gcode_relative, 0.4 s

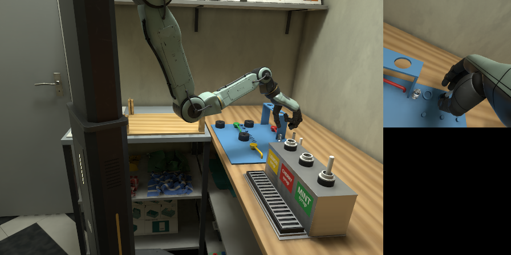R 668 -116 116, 11 4 -99, 73 -68 6, 32, tips 19 31 149, 31 81 150, 8 82 150, -13 48 80. Base. Camera -309 -800 533, 53 77 -37, 83 -56 3

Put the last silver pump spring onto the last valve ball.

G91 G1 X35.0 Y41.3 Z-33.0 A0.5 B0.0 C0.5 S32.3
